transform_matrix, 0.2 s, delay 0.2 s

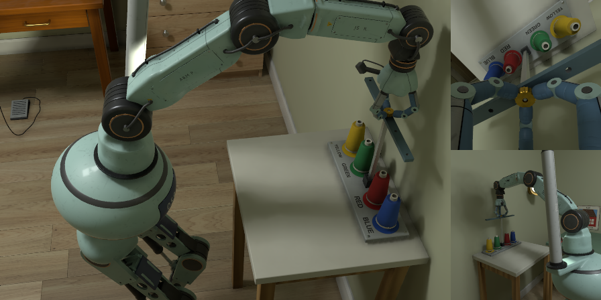R 591 155 278, 0 0 -100, 69 72 0, 20, tips 0 -19 132, 15 9 132, -15 9 132. Base. Camera 405 -953 1198, -14 69 -71, 98 20 0
matrix: -0.723 0.690 0.001 0.591 0.690 0.723 -0.003 0.155 -0.003 -0.001 -1.000 0.278; gripper: 0.020; thumb: 0.000 -0.019 0.132; index: 0.015 0.009 0.132; middle: -0.015 0.009 0.132
base: 0.000 0.000 0.000

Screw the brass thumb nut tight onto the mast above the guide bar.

matrix: 0.081 0.997 0.002 0.589 0.997 -0.081 -0.001 0.154 -0.001 0.002 -1.000 0.278; gripper: 0.005; thumb: 0.000 -0.014 0.129; index: 0.006 0.004 0.127; middle: -0.007 0.004 0.127
